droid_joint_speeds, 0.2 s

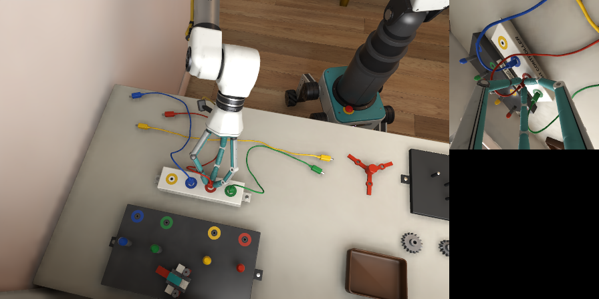R joints 84 108 -89 101 -106 43 86, 479 -673 841, 56 -27 -78, 0 95 -33, 9, tips 0 -13 199, 6 3 198, -11 6 199. Torso joints 255. Base. Camera 690 -656 1556, -38 3 -93, 11 99 -1

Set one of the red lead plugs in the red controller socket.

[-0.02, -0.02, -0.04, -0.01, -0.03, -0.06, 0.03, 1.00, 0.000, 0.005, 0.000, 0.000, 0.000, 0.000, 0.009, -0.005, 0.000, 0.000, 0.000, 0.000, 0.00]
